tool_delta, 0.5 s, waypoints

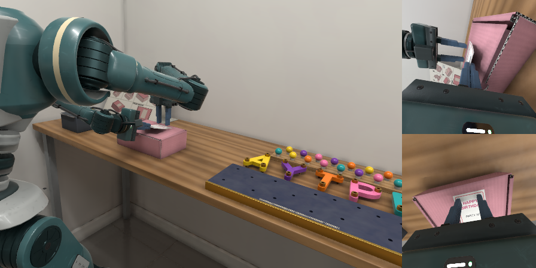R -137 307 1068, 0 100 -1, 83 -1 -55, 36. L -189 307 986, 52 27 81, -14 96 -23, 0. Base. Camera 408, 2 31 95, 100 -7 0

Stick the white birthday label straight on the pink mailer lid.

R500500520500500500500 L500500500500500500514 B500500500
